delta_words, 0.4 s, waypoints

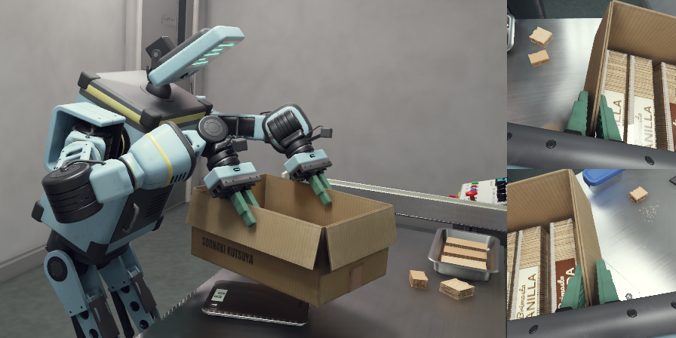R 25 371 1174, 51 71 -48, -68 -1 -73, 15. L 201 368 1359, 52 71 -47, -68 2 -73, 12. Camera 575, 1 22 98, 100 -6 0

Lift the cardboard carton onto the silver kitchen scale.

R left 27 down 21 near 54 cw 7 close 6 L left 7 down 21 near 73 tipnear 1 cw 6 tipleft 1 close 4
